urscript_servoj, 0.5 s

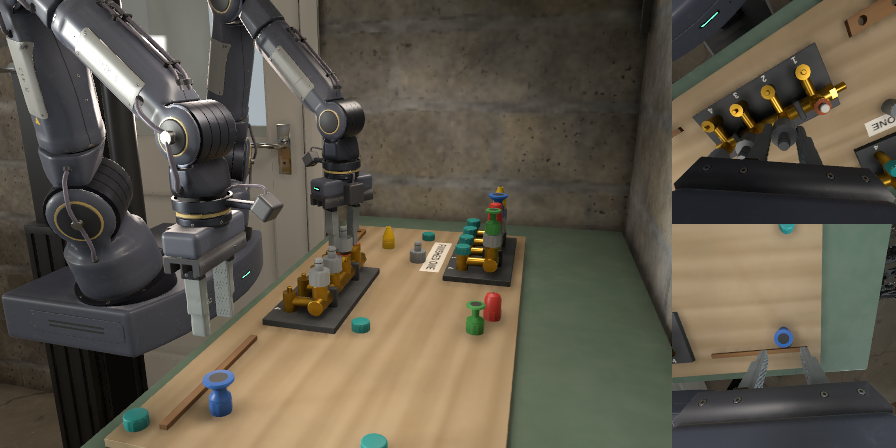R joints -22 8 -41 117 -17 51 -9, 348 -336 146, 0 0 -100, 1 -100 0, 46. L joints -60 35 -45 116 7 45 160, 373 86 116, 0 0 -100, 55 83 0, 33. Torso joints 512. Base. Camera 715 -909 447, -32 91 -27, 94 33 -3
servoj([-0.3762, 0.1424, -0.7161, 2.0407, -0.3023, 0.8966, -0.1607]) # right
rq_move(148) # right
servoj([-1.0412, 0.6120, -0.7837, 2.0223, 0.1253, 0.7830, 2.7910]) # left
rq_move(179) # left
set_torso([0.512])
set_base([0.000, 0.000, 0.0000])

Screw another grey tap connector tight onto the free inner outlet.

servoj([-0.3756, 0.1445, -0.7159, 2.0393, -0.3008, 0.8969, -0.1615]) # right
servoj([-1.0234, 0.6552, -0.7830, 2.0357, 0.1713, 0.7353, 2.7480]) # left
rq_move(254) # left
set_base([0.000, 0.000, 0.0001])
